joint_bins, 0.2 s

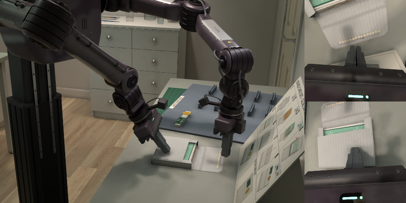R joints 90 7 -127 102 -27 -31 -31, 432 100 38, 39 40 -83, 45 -87 -20, 0. L joints 79 26 -100 58 -73 1 128, 580 208 38, -2 -1 -100, -10 100 -1, 3. Torso joints 782. Base. Camera 1105 -743 600, -61 71 -36, 75 66 2

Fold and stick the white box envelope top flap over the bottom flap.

128 128 128 128 128 128 128 0 122 132 138 127 127 118 170 0 128 128 128 128
